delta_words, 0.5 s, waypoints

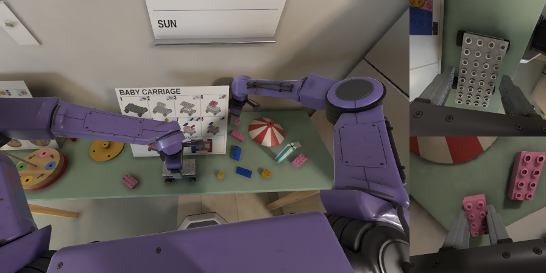R 151 588 494, 0 100 0, -37 0 -93, 31. L -102 546 226, -1 100 0, 6 0 -100, 76. Base. Camera 618, 0 83 55, 100 0 0

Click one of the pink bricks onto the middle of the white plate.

R right 25 up 86 near 44 cw 9 close 11 L left 63 up 35 away 14 ccw 17 B500500500
